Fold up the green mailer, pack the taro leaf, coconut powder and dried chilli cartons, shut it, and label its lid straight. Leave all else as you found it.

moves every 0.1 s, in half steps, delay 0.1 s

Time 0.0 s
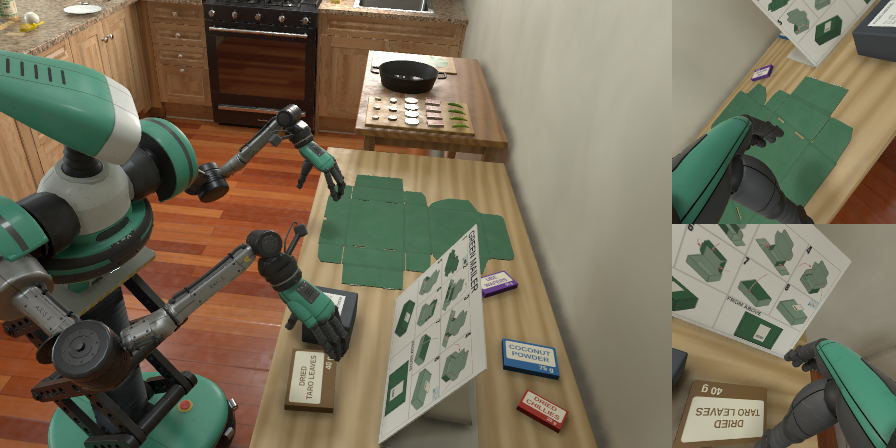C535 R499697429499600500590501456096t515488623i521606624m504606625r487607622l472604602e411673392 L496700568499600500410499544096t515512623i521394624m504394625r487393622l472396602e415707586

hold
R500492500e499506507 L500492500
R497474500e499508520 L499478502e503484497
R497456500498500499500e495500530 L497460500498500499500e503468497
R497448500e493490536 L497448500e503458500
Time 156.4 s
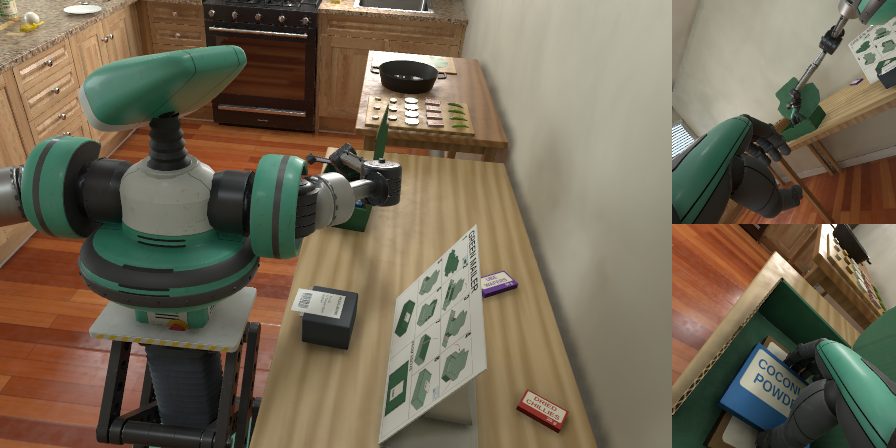C535 R519729611509600499522499598081t515496624i520592625m504592626r487592622l473589609e532656509 L346696530561577521428564475039t515480624i521426625m504426625r487426621l473423610e306645440

Rt500499500i500502500m500502500r500503500l500503499
Rt500499500i500503500m500503500r500503500l500503499
Rt500496500i500508500m500508500r500507500l500506497
Rt500493499i500508500m500513500r500510500l500510495
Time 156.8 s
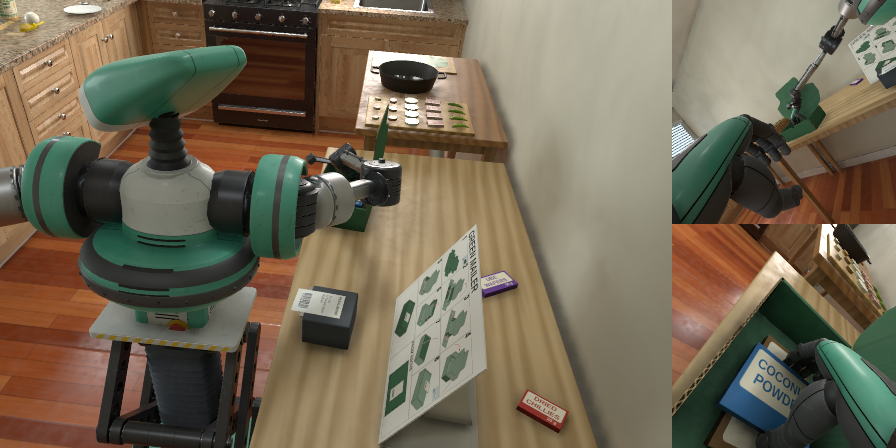C535 R519729611509600499522500598086t515494624i520595625m504594625r487595622l473591608e532656510 L346696530561577521428564475039t515480624i521426625m504426625r487426621l473423610e306645440

Rt500495499i500505500m500513499l499510495
Rt500499500i501503500m500510499l499509496
Rm500502500
Rt500502501m500497501l499504498
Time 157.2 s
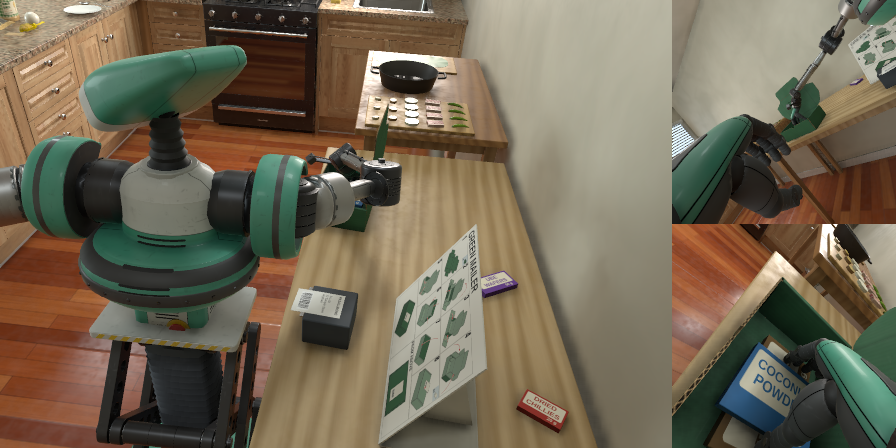C535 R519730611508600498522500598096t515489623i521603625m504609625r487604622l473601604e532656510 L346696530561577521428564475039t515480624i521426625m504426625r487426621l473423610e306645440

hold
Rm500497500
hold
hold
R501454498e513474498
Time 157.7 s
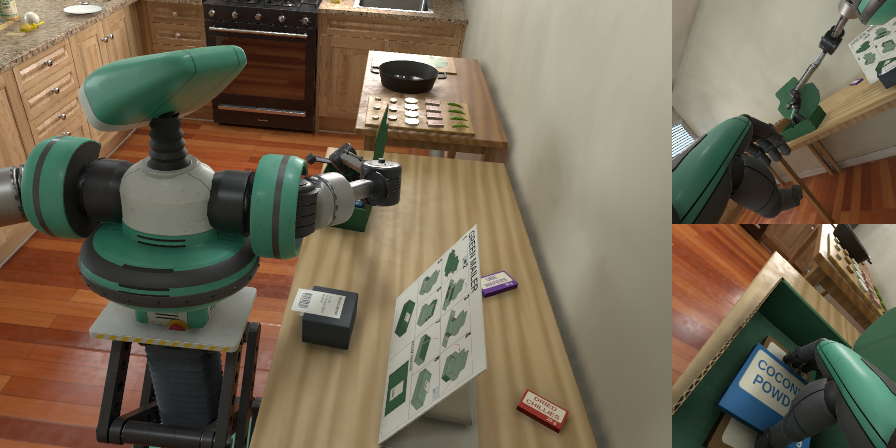C535 R519729611508600498522500598096t515490624i521602625m504604625r487604622l472602603e532656510 L346696530561577521428564475039t515480624i521426625m504426625r487426621l473423610e306645440

R500410497t500504501i500499500m500498500r500497500l500498501e522456492
R496396486t500506501i500497500m500495500r500495500l500496502
R490412468i500498500r500495500l500497502
R481448439497500500500t500504500i500501499m500495500r500495500l500497502
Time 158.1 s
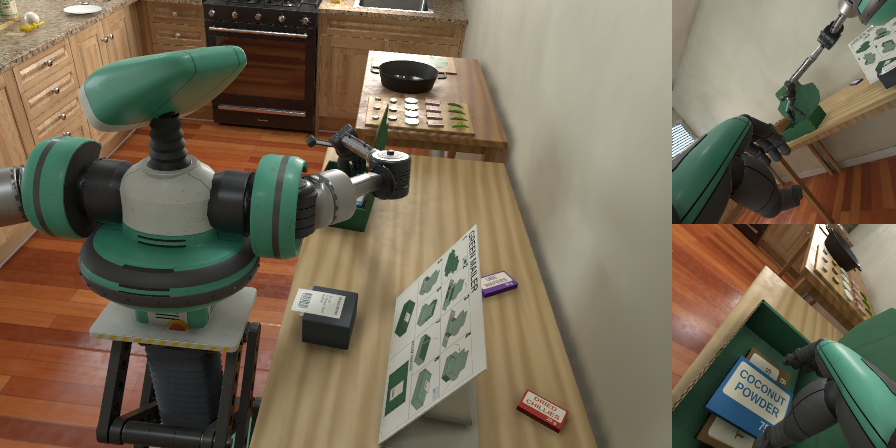C535 R518713609508600499522499598089t515495625i521597627m504601625r487600622l472600605e536649508 L346696530561577521428564475039t515480624i521426625m504426625r487426621l473423610e306645440

R472482413m500496500
R468500399494498500500i500504498e544490445
R466504398t500502500i500506498m500499500e538490446
R465504399t501515501i500499500m500496500e531492451
